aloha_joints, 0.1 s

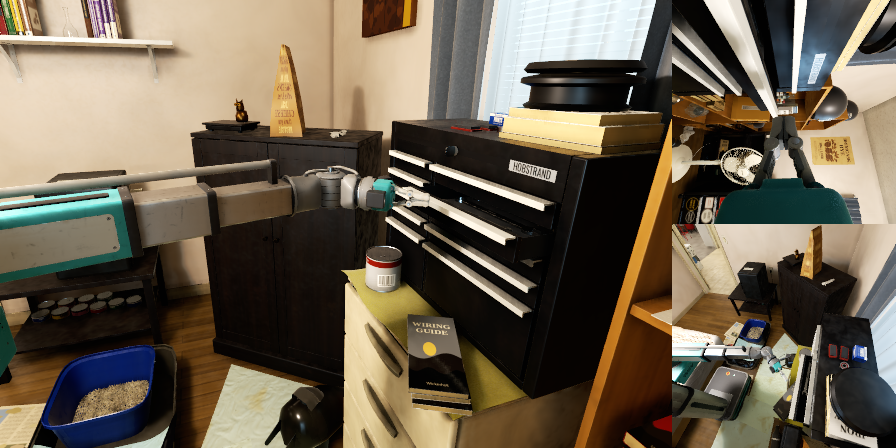R joints 78 106 128 -89 -52 -1, 77 -848 366, -64 -77 -2, -1 -1 100, 0. Torso joints 719. Camera -549 -442 583, 88 -32 -35, -34 -94 0
[1.357, 0.106, 0.128, -1.549, -0.903, -0.014, 0.00, 0.719]

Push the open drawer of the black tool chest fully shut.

[1.357, 0.106, 0.128, -1.569, -0.902, -0.002, 0.00, 0.691]
